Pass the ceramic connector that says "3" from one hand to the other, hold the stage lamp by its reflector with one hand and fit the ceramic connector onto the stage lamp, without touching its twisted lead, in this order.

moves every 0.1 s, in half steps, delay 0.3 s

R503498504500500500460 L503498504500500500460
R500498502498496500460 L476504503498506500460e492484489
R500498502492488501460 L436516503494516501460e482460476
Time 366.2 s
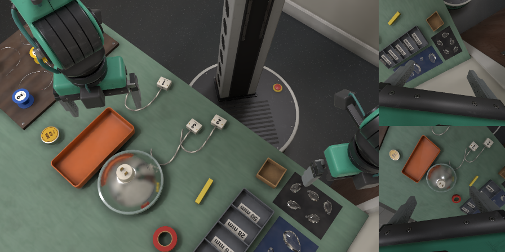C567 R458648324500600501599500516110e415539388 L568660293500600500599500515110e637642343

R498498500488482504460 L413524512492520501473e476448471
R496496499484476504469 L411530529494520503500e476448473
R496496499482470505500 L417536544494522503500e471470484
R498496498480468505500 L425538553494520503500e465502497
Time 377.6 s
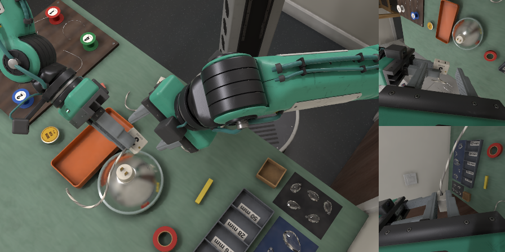C567 R472642303570550449450585514017e405554397 L480635306438577511565559452058e595623337

R495486507481496509500 L507474495534492509530e497484494
R495486507479494509500 L507476493535490507500
R495486507479494509500 L505478493535492507500
R493486505479494509500 L501480494535492505500e482490503
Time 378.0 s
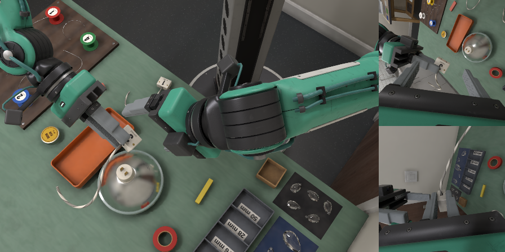C567 R470640303569547445444583500017e404556403 L481630305431567527561574472108e595622337

R493486505479494509500 L499482494535490503500e490480497
R493486507479494509500 L499482492535488501500e488484500
R495486507479494509500 L499486492535488501500e482492503
R495486507479494509500 L497488496535488501500
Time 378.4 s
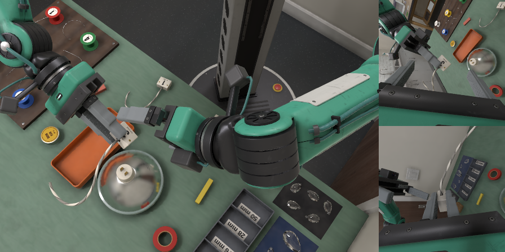C567 R468637304569543441438577484017e402560408 L482626302426555538559581498109e593621337

R495486507479494509500 L496490499534488499500e488494504
R493484507477494509500 L494494501534486499500e494496501
R493484507477494509500 L494498503532484497500
R495486507479494511500 L493502505532484496500
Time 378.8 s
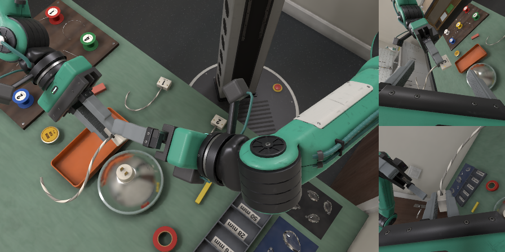C567 R466635305569538438434569470017e401563413 L481624300422544545558578524109e591620337

R495486507479494511500 L491502507532484496500
R493486507479494509500 L489508510532482496500
R493484507477494509500 L488510512531480494500
R495484507477494509500 L488512514529480494500
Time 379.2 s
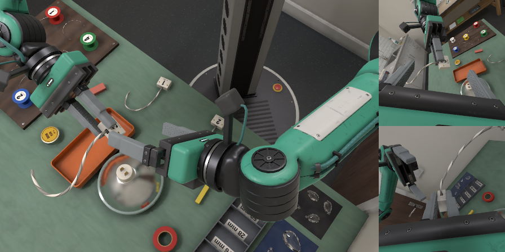C567 R464632305569533435431558456017e400566418 L479624300418534545555567549109e591623338

R495484507477496509500 L488514516527480494500
R493486505479496511500 L486516518527478494500e515526506
R493484507479494511500 L485516520527476492500
R495484507479494509500 L486518518527476492500
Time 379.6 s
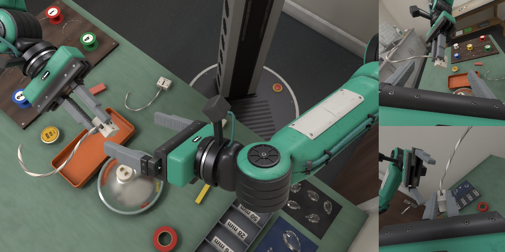C567 R462629306570527433430545444017e400569422 L475627302413528540549551571109e593630340

R495486507479494509500 L486518518525474492500
R495486507479494509500 L486520518523474493500
R495486507479494509500 L486518518523472493500
R495486507479494509500 L490516516523472493500
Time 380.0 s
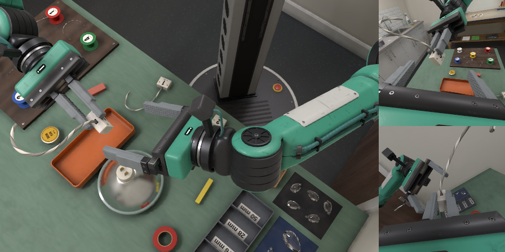C567 R461626307570521432429530436017e400572425 L472631306408526530538531587109e598636341

R495486509479494509500 L490514514521470493500
R495486507481496509500 L491512509517472494500
R495488507483496508500 L493510505515474494500
R497490507487496508500 L494506503513476494500
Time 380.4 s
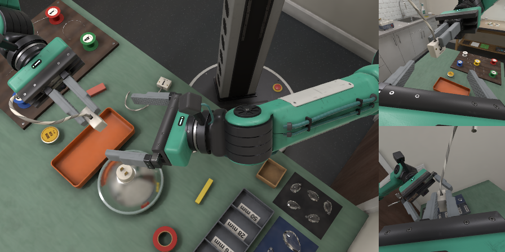C567 R459624308572516433431514429017e399575427 L468635309405528515519513597109e603638341

R499492504489496506500 L498502502510480497500e508472487
R501494504492498503500 L500500502506488497500
hold
hold
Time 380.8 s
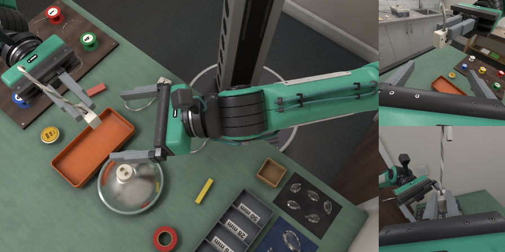C567 R458622309574512433433502426017e399576429 L466638309405531500500502600109e607633338

hold
hold
hold
hold
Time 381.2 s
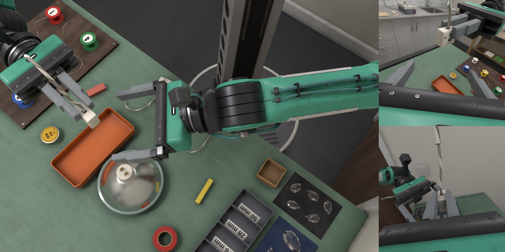C567 R458621309574511434433499426017e399576429 L466638309405532497497500600109e607632338

hold
L503500504
R503504504e499506494 L503506504e498508500
R503514504e499516494 L503514504e498516498
R502524502e499528494 L503522504e496526501
R502532502e499536494 L503530504e496536501
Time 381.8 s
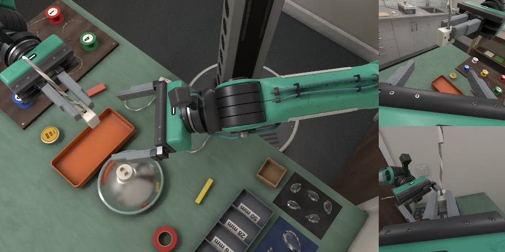C567 R458622309574511433433500426017e399577429 L466638309405532497497500600109e607632338

R503540504e499544494 L503540504e496544501
R503546504e499550494 L503548504e496550503
R503552504e497550492 L502552502e495552505
R503548504e497546492 L502546502e494548503
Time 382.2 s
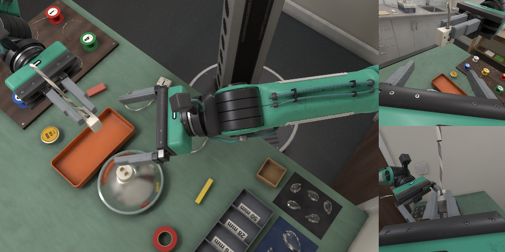C567 R458628309574511434433500426017e399584428 L466645309405532497497500600109e607640338

R502540502e499544496 L503540504e496542501
R501540504e499544496 L503540504e496542501
R503538504e499544496 L503540504e496542501
R502538502e499544496 L501538504e494542501
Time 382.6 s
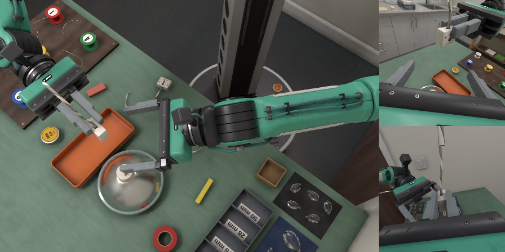C567 R458639309574511434433500426017e399594428 L466656309405532497497500600109e607650338

R502540502e499544496 L501538504e494544501
R501542504e499546496 L502542502e496546503
R503538504e499542496 L502538502e496542501
R503540504e499544496 L503540504e496544501
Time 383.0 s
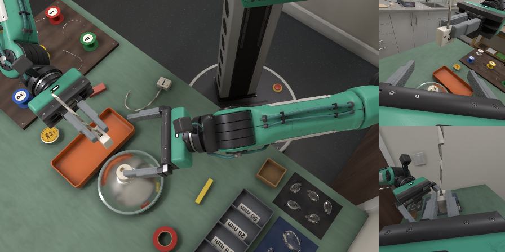C567 R458649309574511433433500426017e399603428 L466665309405532497497500600109e607659338

R503540504e499546496 L503540504e496544501
R502542502e499548496 L503542504e496546503
R502538502e499544496 L502538502e496542501
R502542502e499546496 L503542504e496544501
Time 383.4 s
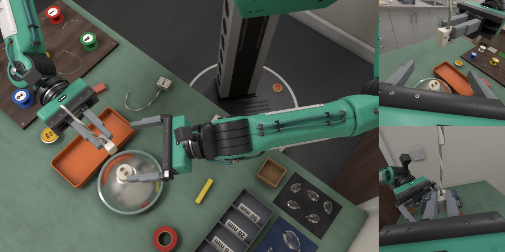C567 R458658309574511434433500426017e399613428 L466674309405532497497500600109e607669338

R501542504e499546496 L503542504e496546501
R501544504e499548496 L501544504e496548503
R503542504e499546496 L500542502e494546503
R502538502e499544496 L502540502e496542501
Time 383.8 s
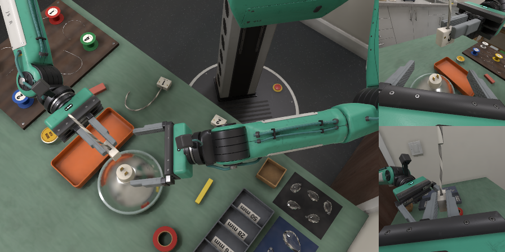C567 R458668309574511434433500426017e399622428 L467684309405532497497500600109e607679338

R502538502e499544496 L502538502e498542500
R502542502e499546496 L503540504e496544501
R503542504e499546496 L501540504e496544501
R501538504e500544498 L503538504e496542501
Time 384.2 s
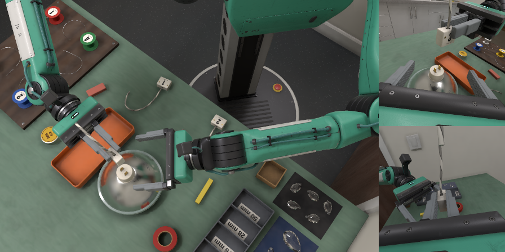C567 R458677309574511433433500426017e399632428 L466694309405532497497500600109e607688338

R500528502e500538498 L502530502e496536499
R502520502e500532498 L502522502e496528499
R502512502e500520498 L502512502e496518499
hold
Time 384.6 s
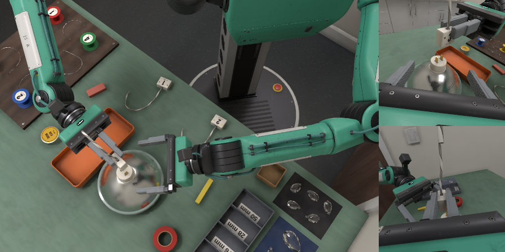C567 R457686309574511433433500426017e399641428 L466702309405532497497500600109e607697338

R503500504
hold
hold
L501500504
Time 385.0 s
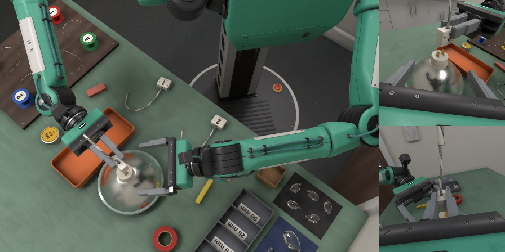C567 R457688309574511433433500426017e399643429 L467705309405532497497500600109e607699337

hold
L496502501
L481510493
L468518488
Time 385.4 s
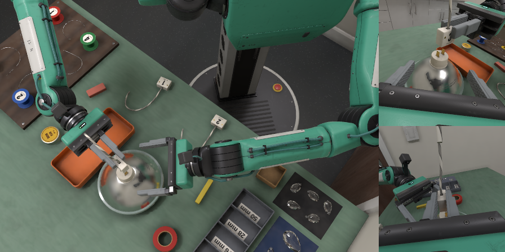C567 R458689309574511434433500426017e399643429 L466705309405532497497500600109e607699337

L465520493
L469518498
L478514501
L488508502500498500500
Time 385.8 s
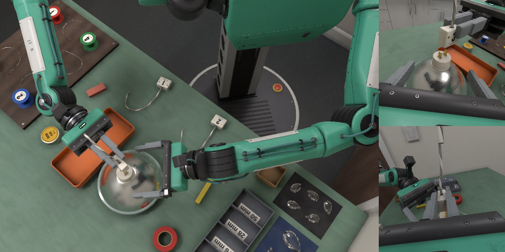C567 R458689309574511433433500426017e399643429 L461708307405532498497500600109e600701340

L496504503
hold
hold
L502498502500500500497
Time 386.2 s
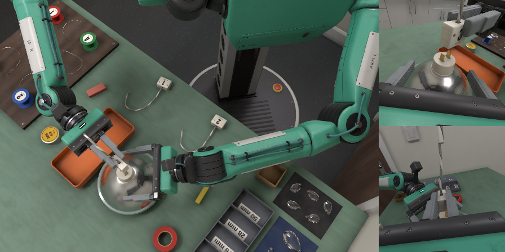C567 R458689309574511434433500426017e399643429 L457711307405532497497500600109e596702341

L502498502500500500496
L503496504500500500497
hold
L502498502498500500497
